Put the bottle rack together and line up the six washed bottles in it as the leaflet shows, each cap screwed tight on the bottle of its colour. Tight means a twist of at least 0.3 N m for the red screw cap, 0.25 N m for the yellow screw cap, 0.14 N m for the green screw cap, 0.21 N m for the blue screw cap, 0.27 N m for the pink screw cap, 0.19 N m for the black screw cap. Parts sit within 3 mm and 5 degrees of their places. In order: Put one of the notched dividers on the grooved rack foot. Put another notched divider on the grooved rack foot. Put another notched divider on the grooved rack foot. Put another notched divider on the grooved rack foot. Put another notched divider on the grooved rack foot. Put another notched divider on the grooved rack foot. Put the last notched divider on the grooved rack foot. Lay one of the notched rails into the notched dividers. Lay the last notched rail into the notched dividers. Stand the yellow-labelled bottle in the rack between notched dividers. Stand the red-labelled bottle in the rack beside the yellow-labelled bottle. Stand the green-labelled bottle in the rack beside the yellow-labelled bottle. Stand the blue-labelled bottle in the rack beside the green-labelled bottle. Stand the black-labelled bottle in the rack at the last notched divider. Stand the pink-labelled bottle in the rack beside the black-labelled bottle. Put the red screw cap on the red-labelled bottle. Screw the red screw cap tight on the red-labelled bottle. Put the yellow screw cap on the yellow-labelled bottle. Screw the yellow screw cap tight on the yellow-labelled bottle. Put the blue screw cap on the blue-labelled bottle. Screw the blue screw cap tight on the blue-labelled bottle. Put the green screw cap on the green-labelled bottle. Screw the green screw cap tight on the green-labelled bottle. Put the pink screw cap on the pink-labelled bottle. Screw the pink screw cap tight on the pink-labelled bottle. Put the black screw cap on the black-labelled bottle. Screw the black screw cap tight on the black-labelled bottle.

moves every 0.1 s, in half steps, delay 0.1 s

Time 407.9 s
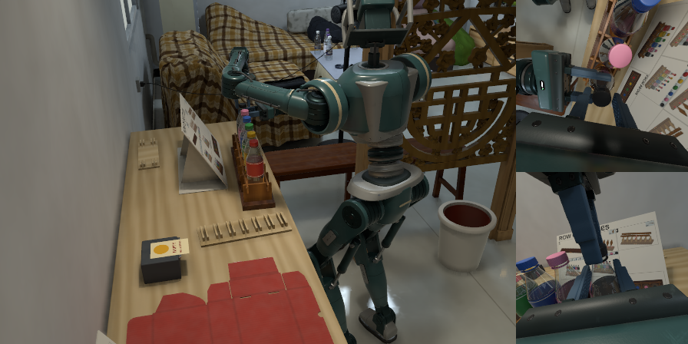C529 R474691725407500464464500593040e598697729 L476684727499600500404499472039e474635652

L501500502501494502500
L501500502501456502500
L500500500500416500500e501492502
L500500500500396500500
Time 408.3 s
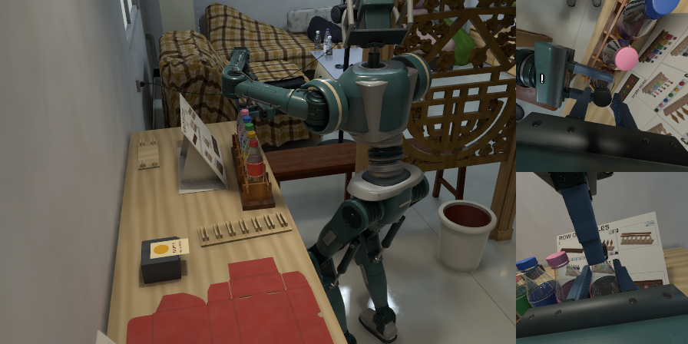C529 R474691725407500464464500593040e598697729 L476684727499600500423499436039e474634652

L498500501500392500500
L500502500502390499500e500496500
L500500500502390499500
L500498500500392500500
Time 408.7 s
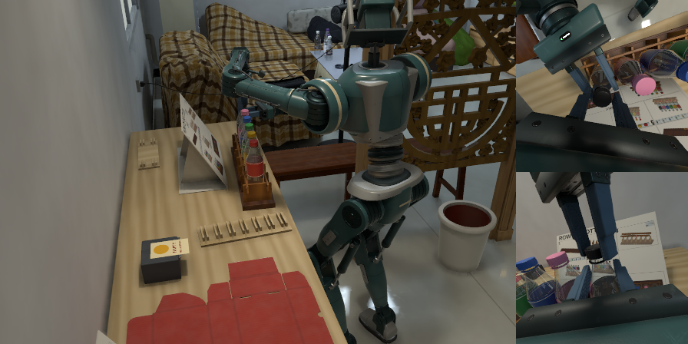C529 R474691725407500464464500593040e598697729 L477684727499600501482500402039e474633652

L500500500500392500500e501494502
L500502500500390500500
L497500500500390500500
L498500501500392500500e502492496
